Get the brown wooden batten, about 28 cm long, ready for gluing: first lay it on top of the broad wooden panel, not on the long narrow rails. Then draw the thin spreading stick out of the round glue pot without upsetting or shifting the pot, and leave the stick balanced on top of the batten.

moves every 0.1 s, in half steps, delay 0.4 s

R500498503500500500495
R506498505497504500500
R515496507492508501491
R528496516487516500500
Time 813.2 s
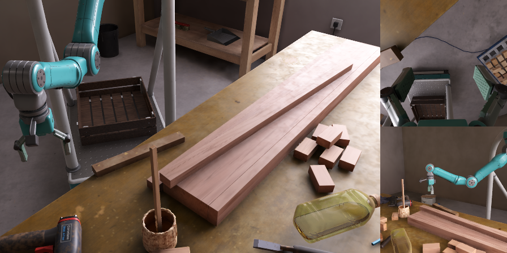C535 R408652431500600500404500472096

R544498525489526498495
R553498530490532499500
R556498530490534499495
R556498530489534498500
R556498530489532498496
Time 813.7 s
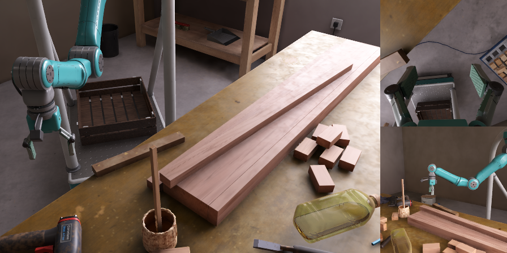C535 R416652435500600492401499487083

R556500533491532498500
R558500531491534498495
R556500530491534498500
R556500530491534498495
R555500532490534499500
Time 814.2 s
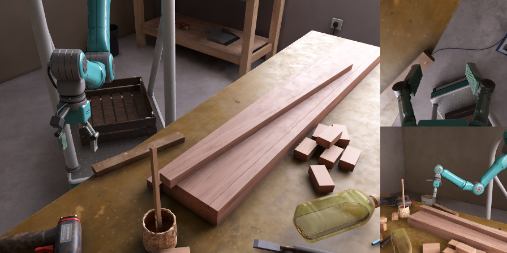C535 R430652442497599483401500516074

R556500533490532499495
R556500530490532499500
R556502530493534499500
R556504530493534499500
R555504532490534499500
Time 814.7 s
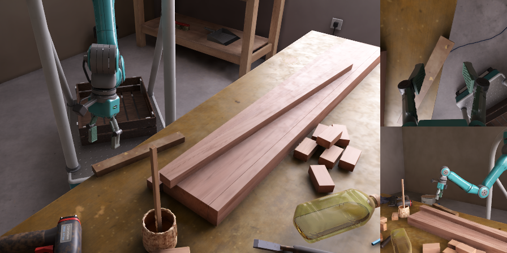C535 R445653451491597476412504547060

R555508532490532499500
R553510530492532501500
R543510524493526499500
R530508518496518499500
R515504510497510500500
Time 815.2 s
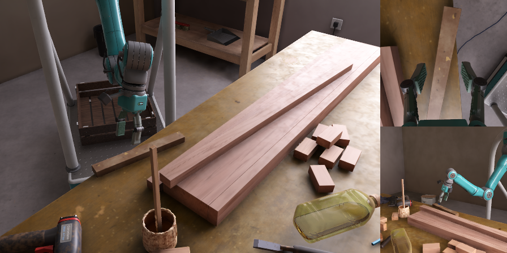C535 R461654459483594471431509572060

hold
hold
hold
hold
hold
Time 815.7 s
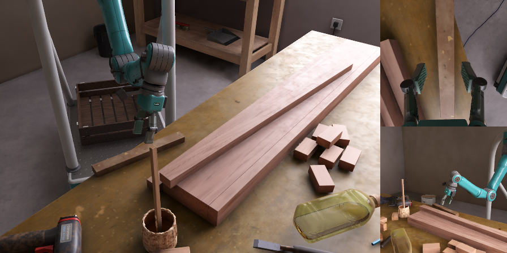C535 R468657462479593470442512581060

R497496503
hold
R499496502
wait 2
R496510499504500501500
R495524496507500504500
R492542493508502507500
R491552492509502508500
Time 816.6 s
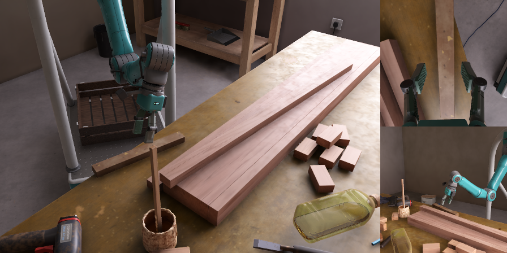C535 R468656462479593470442512581060

R491544495507500504500
R494526498
R496512499
hold
hold
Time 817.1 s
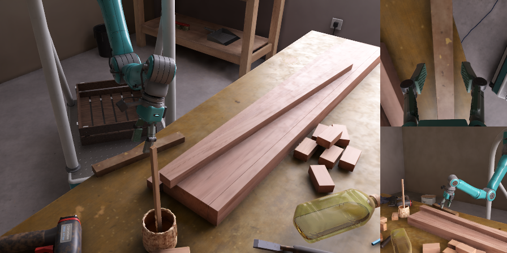C535 R466667461474594478443503582060

R500496503500500500460
R500496503500500500460
R499498502500500500460
R499498502
R499498502500500500460
R499496502500500500460
R499498502500500500490
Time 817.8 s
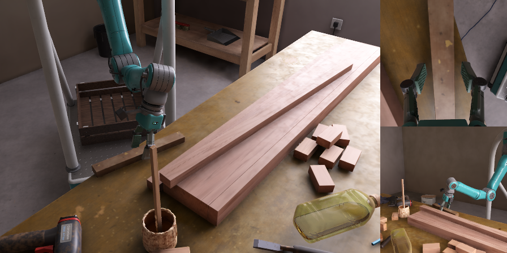C535 R466669460474594478443503582060

R499498502500500500490
R499498502498500499490
hold
hold
hold
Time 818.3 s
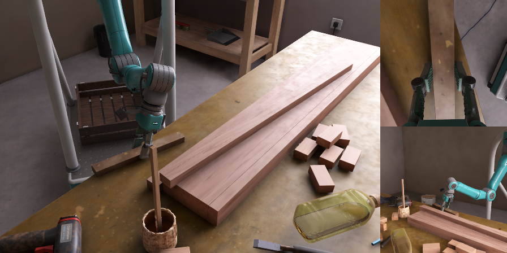C535 R465669460474594478443503582036

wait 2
R503484500497500500500
R507466498493500499500
R514438496491498498500
R522416493493496496500
R539408486494494498500
R557414480494492498500
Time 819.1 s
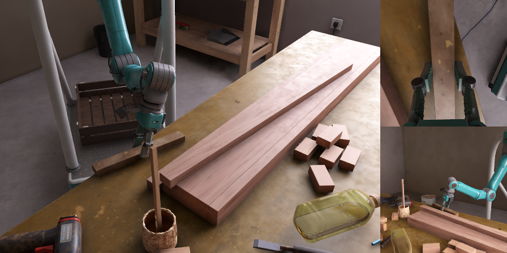C535 R467665460475593475442506582036

R578430475498490499500
R591450471502490501500
R600472467502490501500
R603486467503490500500
R604494466503492500500
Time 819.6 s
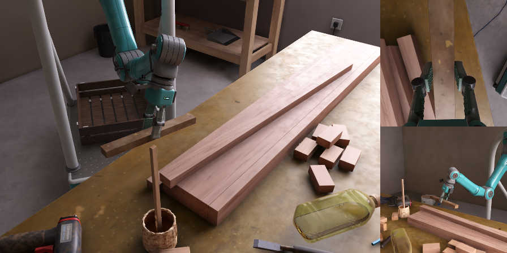C535 R479645455478593470438511577036

R604496466501490498500
R604498466501490498500
R601498466503490500500
R591508471503492500500
R578518475501492498500
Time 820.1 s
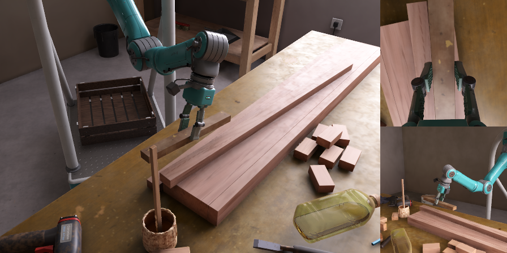C535 R511642445479593471430507571036

R555522482501494498500
R533518489502496501500
R515510495
R503502500
hold
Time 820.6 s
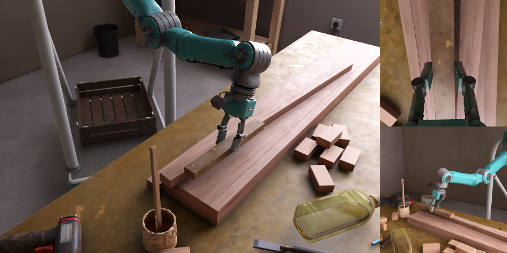C535 R532646437480594473426504567036

hold
R499504502
R497516503
R496524502500498497500
R496528502
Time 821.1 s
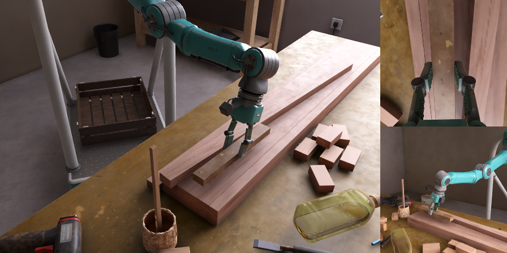C535 R533647437480594472425503567036

R496524502
R497516503500500500511
hold
hold
R497498503
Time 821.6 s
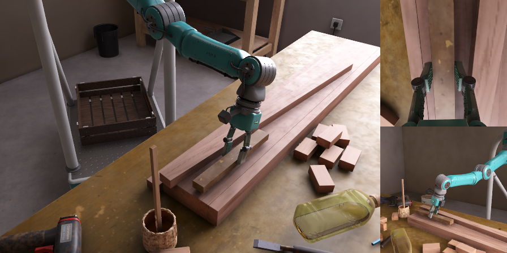C535 R533655437481594472425504566036

hold
hold
hold
hold
hold
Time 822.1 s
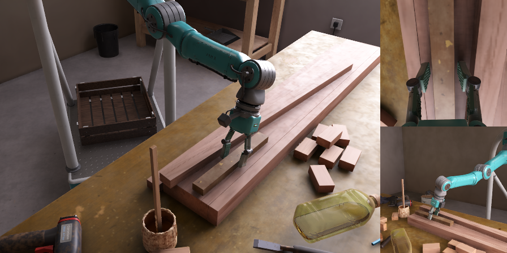C535 R533656437481594472425504566047

hold
R497496503
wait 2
R497484503
R497468503
R496448499494492500500
R491432495490484499500
R482430490487476500500
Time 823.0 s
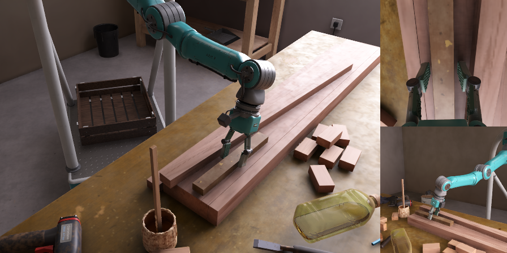C535 R533653437481594472425504566047

R472436484484470500500
R463444479482466500500
R460448473482466500500
R455454469482466500500
R452458467482466500500
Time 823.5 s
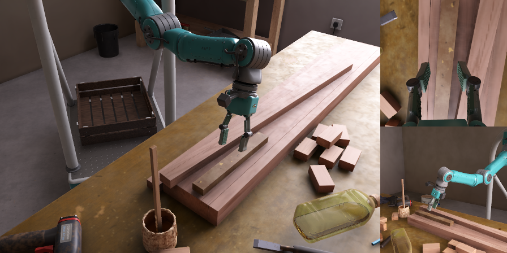C535 R529639435487591461415510552047

R451464465482466500500
R451466465482468500500
R448468465482468500500
R448468465482466500500
R449468464483466498500
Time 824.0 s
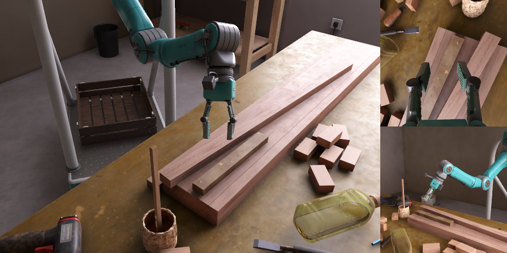C535 R518627426503583444403516519047

R449468464483466498500
R446470464482468500500
R448470465482468500500
R449470464483466498500
R449468464481466497500
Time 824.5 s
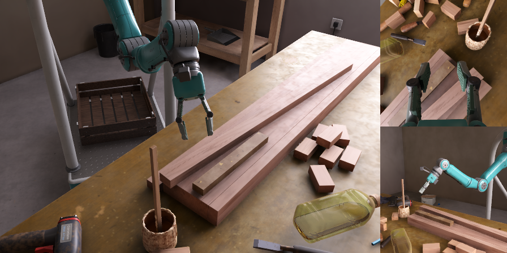C535 R502618415525572435403517482047

R449468464480466499500
R451470462482466500500
R452470461483466498500
R453468459483468498500
R457470458482468500500
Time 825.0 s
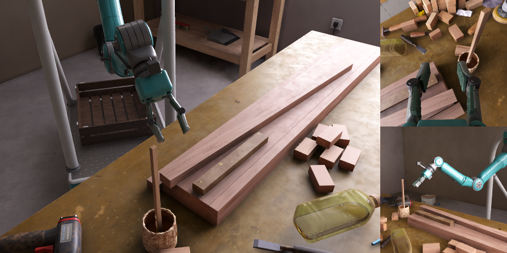C535 R489611404546560435414511450047

R463472457483468498500
R472478465487476500500
R484486476492484501500
R496492489
R498494499498498499500
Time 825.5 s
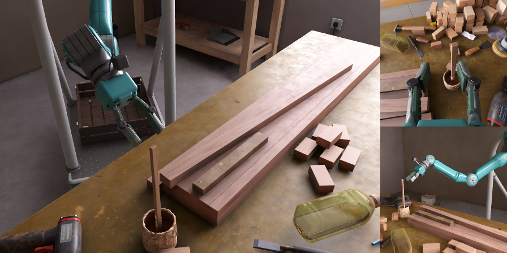C535 R478604394564551443432503427047

hold
hold
R500498503
hold
hold
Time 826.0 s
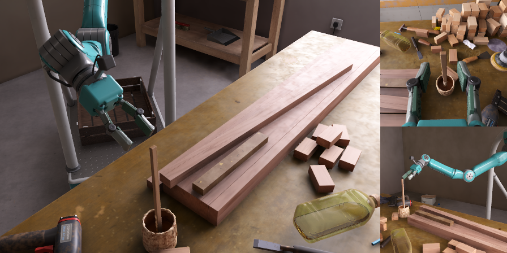C535 R476602390569548446438500422047

R503498503
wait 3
R505504497500500500487
R516510490
R530518481
R536522473
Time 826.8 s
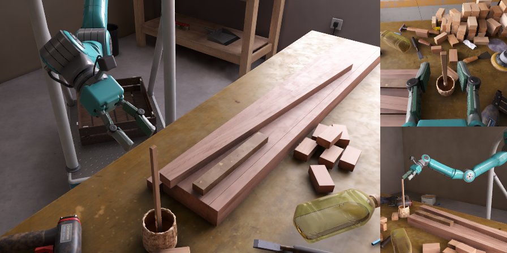C535 R477603390568548446438500422047

R530518478
R517510486
R507504495
R503498500
hold
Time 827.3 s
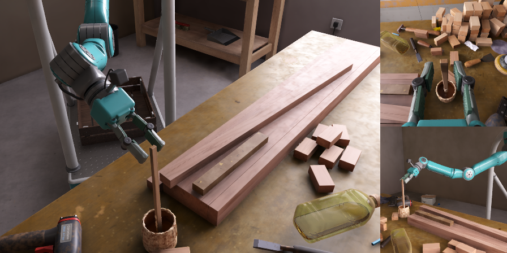C535 R484608384569548446438501422034

R500496503500502500466
hold
hold
hold
hold
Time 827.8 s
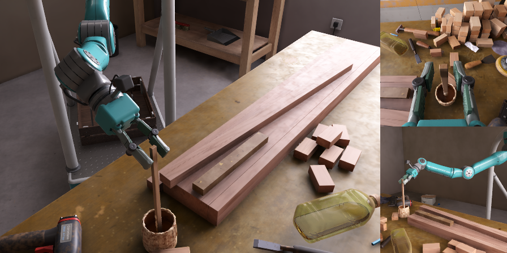C535 R485609383568548445437500422034

hold
hold
hold
hold
hold
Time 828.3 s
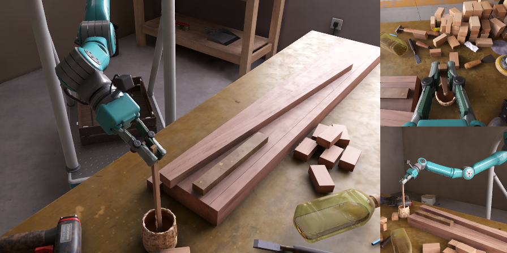C535 R485609383568548445437500422012

hold
hold
R499494502
hold
R499496502
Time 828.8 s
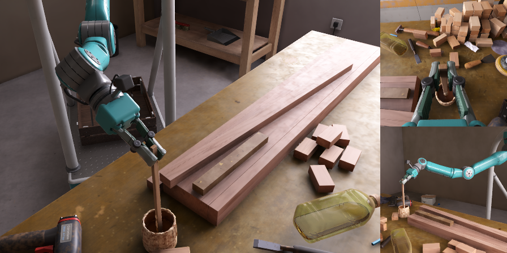C535 R485609383568548445437501422012

hold
hold
R499492502
R499486502
R500484503
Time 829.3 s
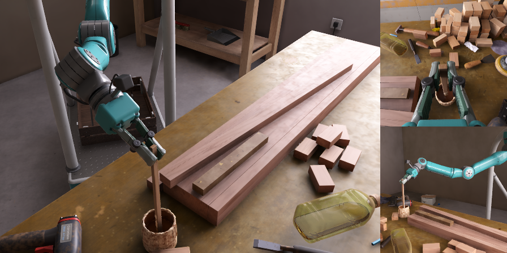C535 R485609383568548445437501422012

R500484503
R500482503
R497482503
R499484502
R500484503
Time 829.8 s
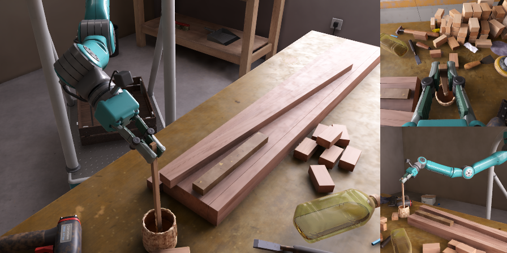C535 R485606383568549445437501422012

R500484503
R500484503
R499484502
R499482502
R499482502
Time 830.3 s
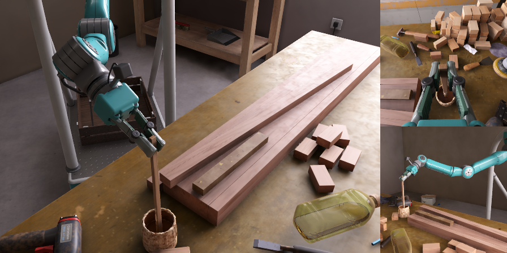C535 R485602383568548445437500422012

R500482503
R500484503
R500484503
R499482504
R499480504
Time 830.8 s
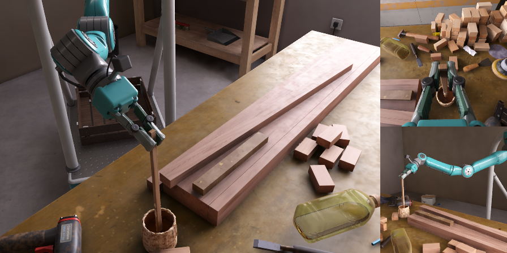C535 R485599383568548445437501422012

R499468502
R499454502
R500452503
R500462503
R500478503
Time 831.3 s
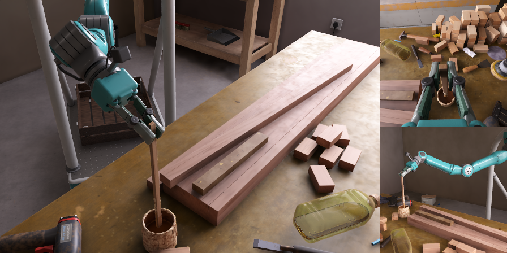C535 R485594383568548445437501422012

hold
hold
hold
R513494506499496504500
R531492513498492511500
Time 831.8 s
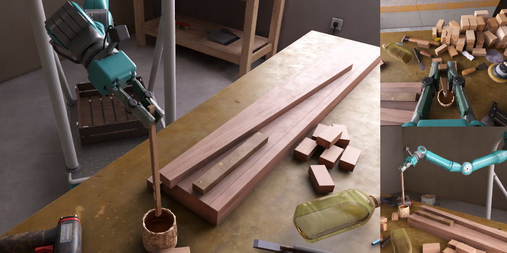C535 R485586383568549445437501422012

R554490523499486520500
R572494530498482527500
R582496537496480529500
R582502539497480531500
R582506542497480531500
